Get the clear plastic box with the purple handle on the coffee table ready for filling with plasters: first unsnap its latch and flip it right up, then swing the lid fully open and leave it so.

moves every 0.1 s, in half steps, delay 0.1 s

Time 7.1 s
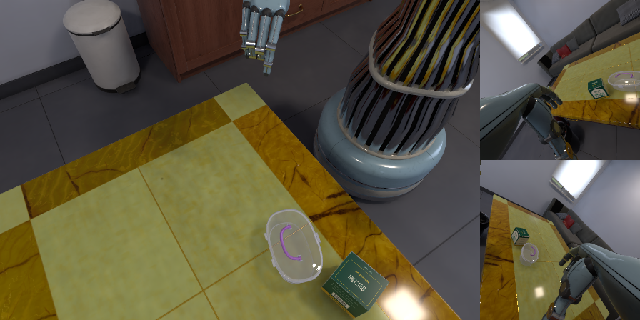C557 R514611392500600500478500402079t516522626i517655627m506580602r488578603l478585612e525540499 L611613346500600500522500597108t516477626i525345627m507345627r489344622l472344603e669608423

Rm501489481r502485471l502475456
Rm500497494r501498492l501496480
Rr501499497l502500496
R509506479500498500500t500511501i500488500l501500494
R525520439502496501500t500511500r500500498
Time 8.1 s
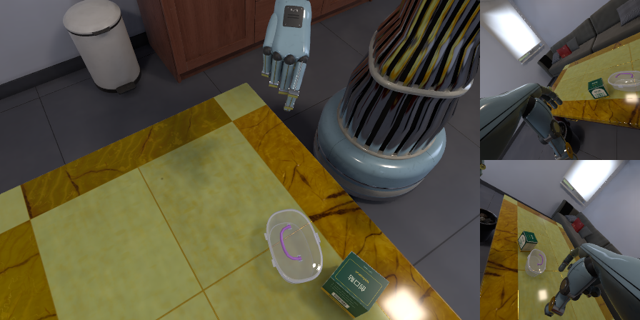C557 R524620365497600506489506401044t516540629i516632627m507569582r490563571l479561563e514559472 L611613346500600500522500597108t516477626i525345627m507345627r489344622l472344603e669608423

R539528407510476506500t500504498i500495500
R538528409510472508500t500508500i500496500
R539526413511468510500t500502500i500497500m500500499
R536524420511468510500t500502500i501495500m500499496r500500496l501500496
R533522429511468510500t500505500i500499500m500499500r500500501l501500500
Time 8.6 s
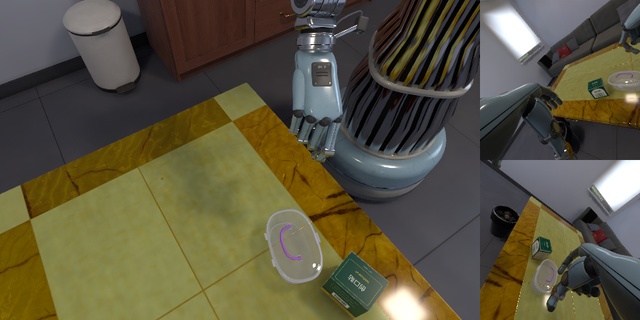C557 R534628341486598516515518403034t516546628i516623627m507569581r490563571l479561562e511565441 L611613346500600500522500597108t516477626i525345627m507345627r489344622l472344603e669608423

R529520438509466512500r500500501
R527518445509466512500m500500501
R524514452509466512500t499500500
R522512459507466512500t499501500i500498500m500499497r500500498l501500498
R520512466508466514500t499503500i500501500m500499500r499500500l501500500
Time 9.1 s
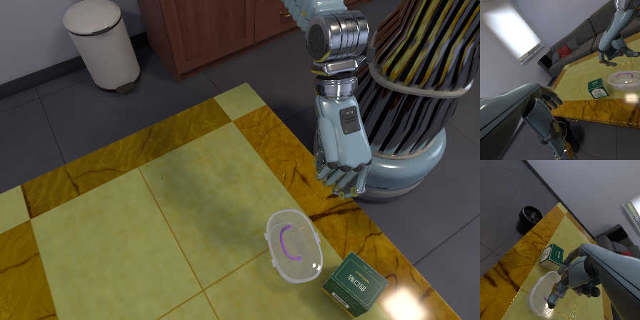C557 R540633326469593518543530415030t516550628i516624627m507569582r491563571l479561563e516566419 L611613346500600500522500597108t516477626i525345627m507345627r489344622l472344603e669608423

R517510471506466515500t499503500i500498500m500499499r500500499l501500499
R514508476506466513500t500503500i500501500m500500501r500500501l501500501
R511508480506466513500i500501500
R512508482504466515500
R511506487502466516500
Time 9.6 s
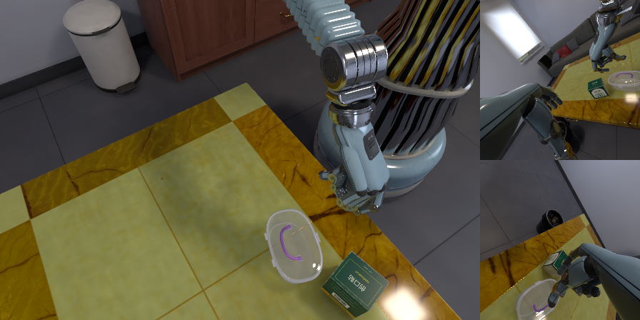C557 R543635319451587510563543435027t517553628i516624627m507569582r491563571l480560563e520565407 L611613346500600500522500597108t516477626i525345627m507345627r489344622l472344603e669608423

R508504492502466516500
R507502494502466516500
R505502497502466514500
R504502501502466514500
R502502501501474512500
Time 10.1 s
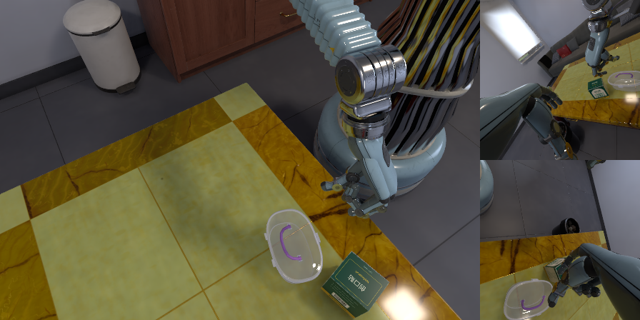C557 R544636317438578493574554459027t517553628i516624627m507569582r491563572l480560563e523563401 L611613346500600500522500597108t516477626i525345627m507345627r489344622l472344603e669608423

R500500500500488506500
hold
R501500502
hold
R500504500 L500504500e511504487
R501518502e501526502 L500518500e532516458
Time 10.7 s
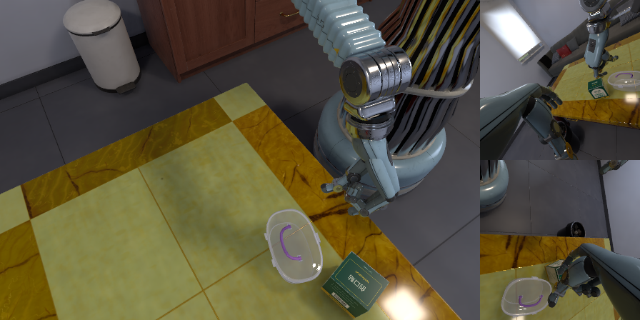C557 R544636317437577489574556463027t517553628i516624627m507569582r491563572l480560563e523563401 L611613346500600500522500597108t516477626i525345627m507345627r489344622l472344603e670608422

R501536502502500499500e501548502 L502534499502500499500e544530439
R500550500e498558501 L500546500e539538444
R502552499e498556499 L500550500e521542471
R502546501e496552499 L501546502e506542492
R498540501e494548500 L501542502e501542498
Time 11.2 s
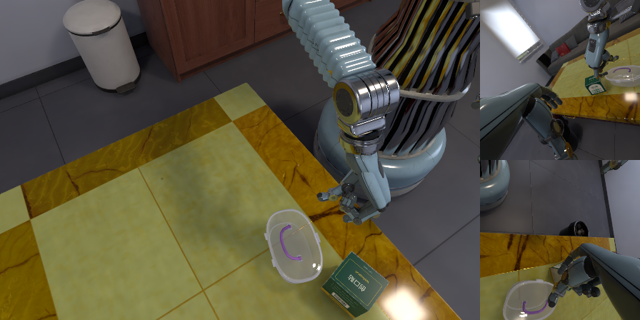C557 R545648317437577490574556464027t517553628i516624627m507569582r491563572l480560563e522578401 L611625346500600501522499597108t516477626i525345627m507345627r489344622l472344603e678619412

R500538500e492546500 L502538499e499542498
R500538500e491546498 L500538500e498542499
R499532498e491544498 L500534500e497542497
R499522498e487540499 L500524500e492542492
R501506498498500501500e490524501 L500508500498500501500e492528492
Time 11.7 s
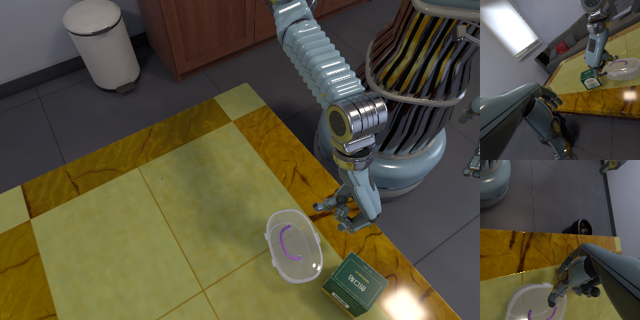C557 R544658317437577490574556463027t517553628i516624627m507569582r491563572l480560563e520590401 L611635346500600501522499597108t516477626i525345627m507345627r489344622l472344603e678630411

R500498500
hold
hold
hold
R499522496498488507500
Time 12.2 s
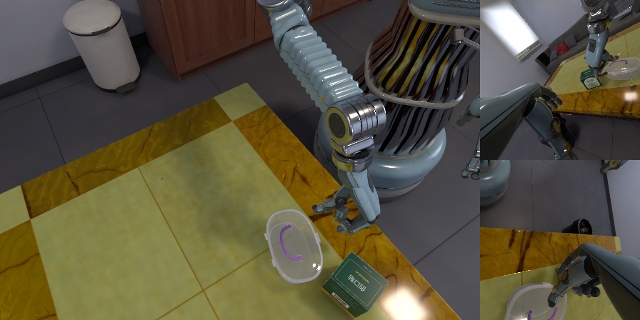C557 R544658317437577489574556463027t517553628i516624627m507569582r491563572l480560563e519591401 L611636346500600500522500597108t516477626i525345627m507345627r489344622l472344603e677631410

R496544493495478514500
R494548493496474516500
R493542496496474516500
R489538497494474516500
R485536500495474514500
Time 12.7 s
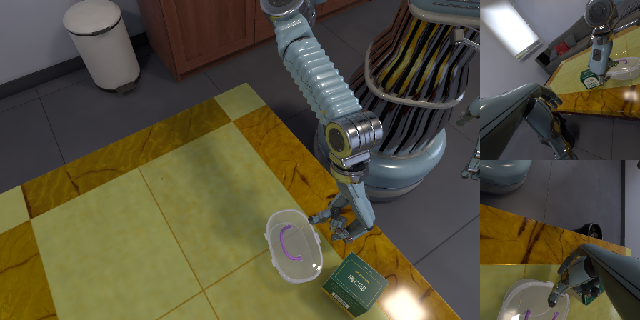C557 R542670314431566471572565478027t517553628i516624627m507569582r491563572l480560563e522594399 L611636346500600500522500597108t516477626i525345627m507345627r489344622l472344603e677631410

R485530500497478511500
R483524498496486507500
R479518497497494505500
R479512497
R489506497
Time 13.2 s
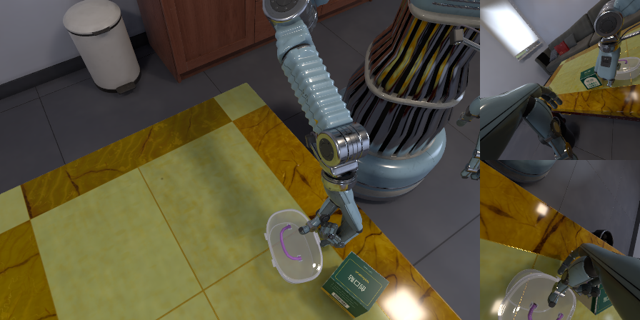C557 R537675313431561461570570484027t517553628i516624627m507569582r491563572l480560563e523595400 L611636346500600500522500597108t516477626i525345627m507345627r489344622l472344603e677631410

hold
hold
Rt499506499i500494500
Rt500512499i500488500
Rt500512499i500488500
Rt500498500i500488500
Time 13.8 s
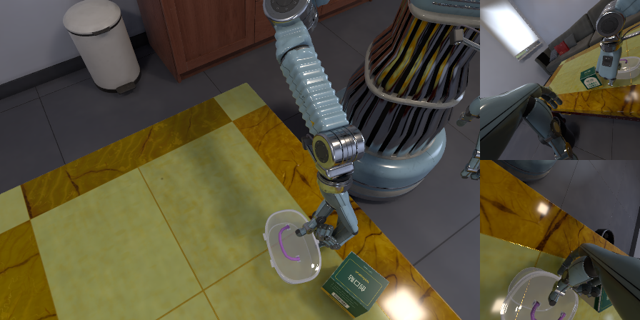C557 R536676313431561461570570484018t517558627i516616627m506570582r491563572l480560563e523595400 L611636346500600500522500597108t516477626i525345627m507345627r489344622l472344603e677631410

Rt499500500i501500500
Rt500503500i501499500m501499498r500500499l501500499
Rt500506500i501500500m501499496r500500497l501500497
Ri500497500r500499496l501500496
Rm500499496r500500496
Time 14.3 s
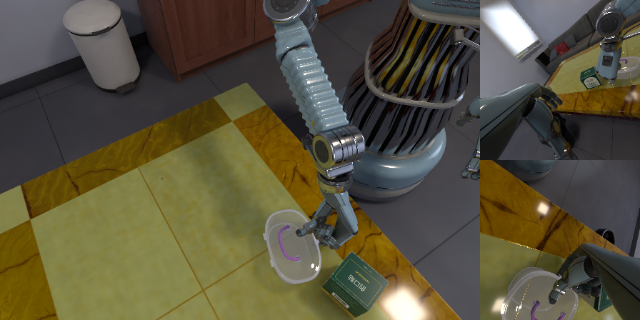C557 R536676313431561461570570484016t517559628i517612627m507569581r491563570l480560561e523595399 L611636346500600500522500597108t516477626i525345627m507345627r489344622l472344603e677631410

Rr499500497l500500497
R500502500m500499496r499501497l500501497
R500502500501500498500
R500498500502500491500m501499496r500501498
R500494500504500484500
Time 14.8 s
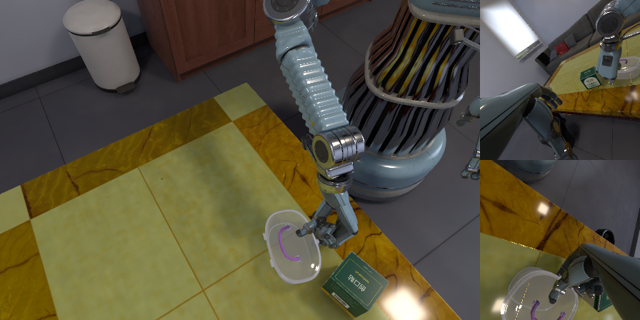C557 R536675313432562461571569485015t517559628i517611627m506569581r490563565l479562557e522595399 L611636346500600500522500597108t516477626i525345627m507345627r489344622l472344603e677631410

R498494501506500482500
R500494500504500482500
R500494500503500481500t499504499i500498499
R498494501505500480500t499505500i500497499r499501498l501500499
R498494501505500480500t499506500i500496499r499501497l501500498
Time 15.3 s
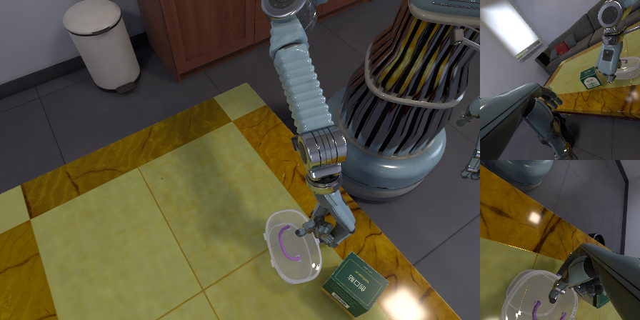C557 R536674313443574464581557487015t517559627i517612628m507569581r491563564l479562556e522593399 L611636346500600500522500597108t516477626i525345627m507345627r489344622l472344603e677631410

R500496500505500480500i501494499l501500497
R498496499504502476500t500507499r500501497
R496494499505500474500t500507499i501495499r500501497l500500497
R496494501506500476500i500495499
R498496501504500478500t499508499i500493498m500499496
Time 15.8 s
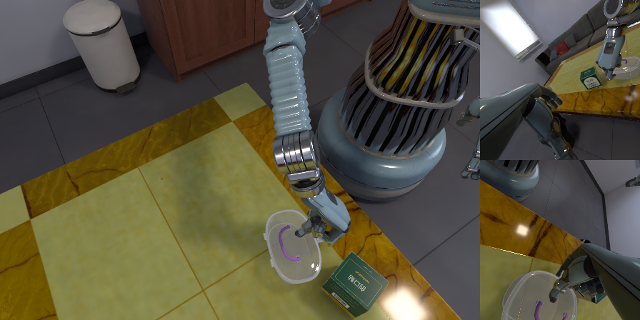C557 R536673313459585468591540490012t517562627i517610627m507570580r491564560l479562553e524594396 L611636346500600500522500597108t516477626i525345627m507345627r489344622l472344603e677631410

R500498500503500487500t499507499i500495499
Ri501494499
Rt500508499i501493499m501499496
hold
R500498500499502498500t500508499i500492498m501499497r499501499
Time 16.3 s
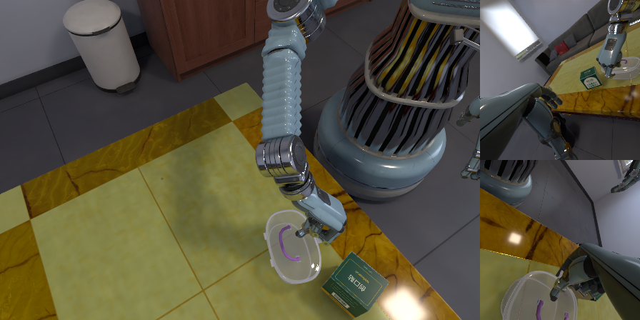C557 R536672313465588469594534490009t516563627i517609627m506569579r491564559l478562552e525594395 L611636346500600500522500597108t516477626i525345627m507345627r489344622l472344603e677631410

R501482502501514502500t500506499i500495499r500500502l501500502
R501464504503526505500t500503500i500501500m501499500r500500505l501499505
R501456502503532505500t499499500i499506501m500500502r500499511l502499509
R498456501502532506500m500500502r500499509l501499507
R496456499501532504500i500504500m500500502l501500505
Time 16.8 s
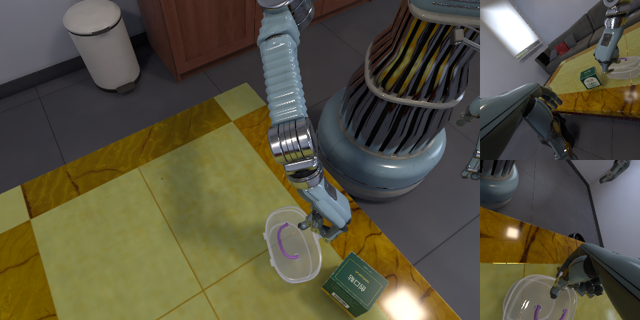C557 R535662314453587482586540468009t517565627i516612628m507569580r491563569l479561561e518590401 L611636346500600500522500597108t516477626i525345627m507345627r489344622l472344603e677631410

R491456498503532503500t499499500r500500503e480470510
R486460495505532503500l501500502e482470503
R484462496505534503500l501500501
R482466496505534503500
R481464493504532501500
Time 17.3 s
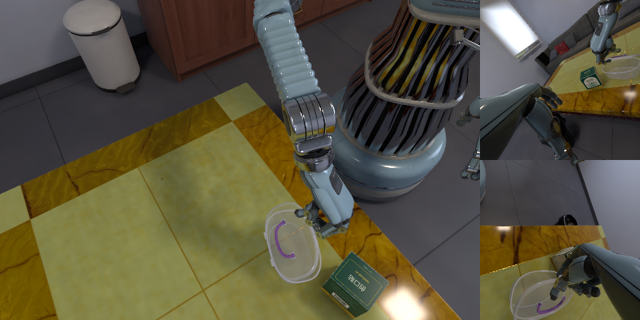C557 R531653314448586500572543446010t517564627i517613627m507569581r491563571l479560563e514583403 L611636346500600500522500597108t516477626i525345627m507345627r489344622l472344603e677632410

R479468491504532501500
R477472492504534501500
R475476492504534499500
R473476491504532499500
R473480491504532499500
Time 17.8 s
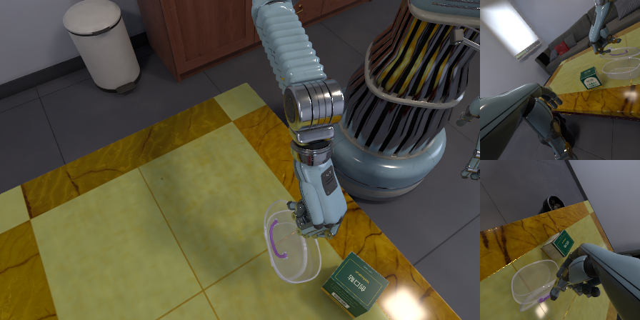C557 R525645312452585520552546428010t517564627i517613627m507569581r491563571l479560563e513579401 L611636346500600500522500597108t516477626i525345627m507345627r489344622l472344603e677632410

R473482491504534499500
R473486491501534498500
R475488492501532498500
R477490492501532498500
R478492489501534498500
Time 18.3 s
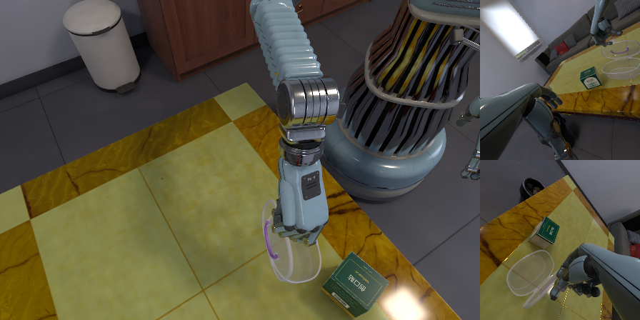C557 R518641310463586536528547416010t517564627i517613627m507569581r491563571l479560563e514578398 L611636346500600500522500597108t516477626i525345627m507345627r489344622l472344603e677632410

R479496491501534496500m500500501
R484496496501532496500
R496490499499534496500t500499500
R505486503497534495500t500499500
R506486509497534495500t500500499
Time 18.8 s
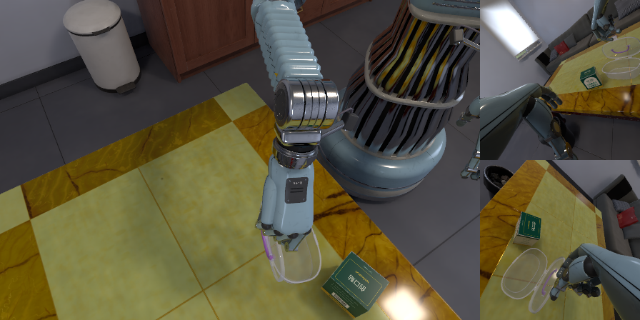C557 R516639310481587545501546411011t517564627i517613627m506569581r491563571l480560563e515578397 L611636346500600500522500597108t516477626i525345627m507345627r489344622l472344603e677632410

R503486512494534493500t499500500
R498488515490534494500
R494490516488534495500
R493494519486532495500
R491496519484530496500e485498537
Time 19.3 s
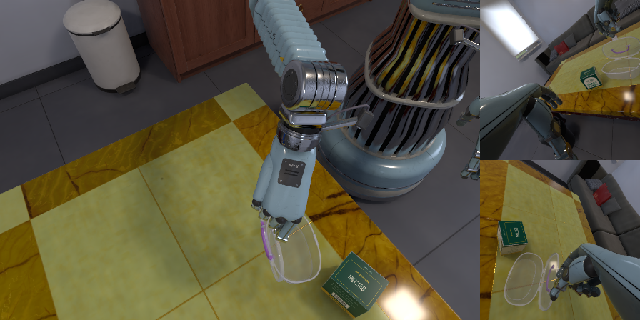C557 R516637314502593537471536411011t517564627i517613627m506569581r491563571l480560563e512579404 L611636346500600500522500597108t516477626i525345627m507345627r489344622l472344603e677632410

R489502520482530496500
R485506521481530497500
R487512520481530499500
R488514518479528499500
R490520515476526502500
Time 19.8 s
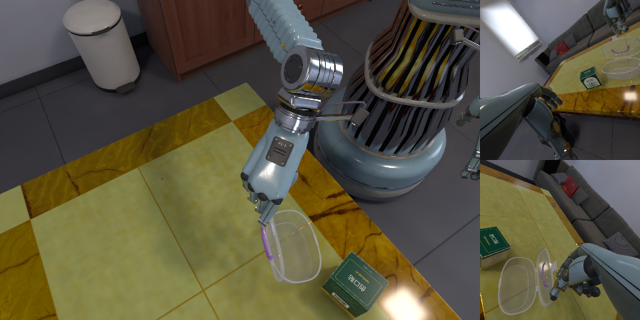C557 R513639318511598519450522416011t517564627i517613627m506569581r491563571l480560563e509582415 L611636346500600500522500597108t516477626i525345627m507345627r489344622l472344603e677631410

R490526515476526504500
R492530510476526504500
R496532507474524505500
R497536505473522507500
R501536504475520509500
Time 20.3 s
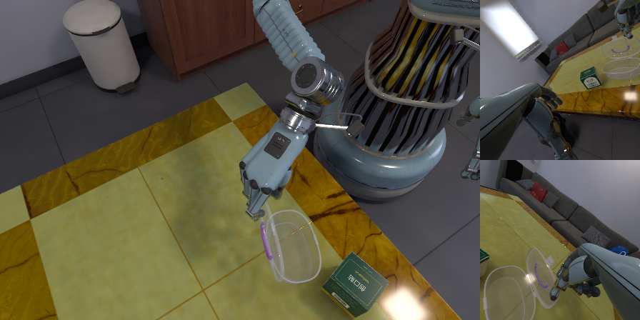C557 R511647319508599492430500428011t517564627i517613627m506569581r491563571l480560563e514594424 L611636346500600500522500597108t516477626i525345627m507345627r489344622l472344603e677631410

R502522501485512506500
R502508501
Rt500501500
hold
R498500501500502500500
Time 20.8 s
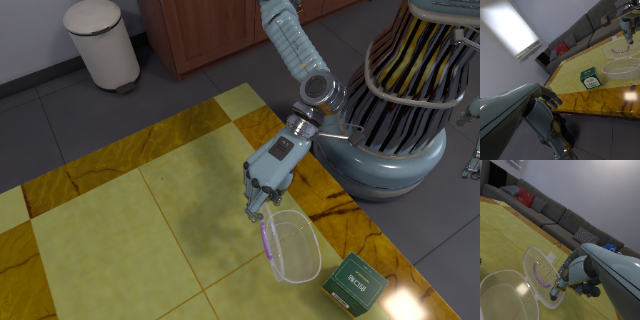C557 R511650319505599485427493432011t517564627i517613627m506569581r491563571l480560563e517599425 L611636346500600500522500597108t516477626i525345627m507345627r489344622l472344603e677631410

R485500500499510496500
R473502501500518492500
R468506502499520488500
R466508505498520484500t500499500i500501500e499498496
R467512507496518478500e494494502
